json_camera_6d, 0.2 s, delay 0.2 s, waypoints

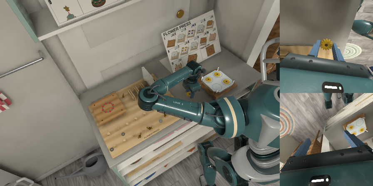R 718 -202 880, 12 60 79, -98 20 0, 110. L 291 2 1090, 12 61 78, 33 72 -61, 39. Base. Camera 980, -12 -60 -79
{"right": {"position": [0.718, -0.202, 0.880], "rotation": [0.154, 0.773, -0.615, -0.980, 0.197, 0.002], "gripper": 0.110}, "left": {"position": [0.291, 0.002, 1.090], "rotation": [0.938, -0.328, 0.111, 0.325, 0.723, -0.610], "gripper": 0.039}, "base": [0.000, 0.000, 0.000]}

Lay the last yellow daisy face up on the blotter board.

{"right": {"position": [0.718, -0.202, 0.880], "rotation": [0.154, 0.773, -0.616, -0.981, 0.196, 0.001], "gripper": 0.110}, "left": {"position": [0.399, -0.046, 1.098], "rotation": [0.933, -0.343, 0.108, 0.336, 0.725, -0.601], "gripper": 0.037}, "base": [0.000, 0.000, -0.001]}
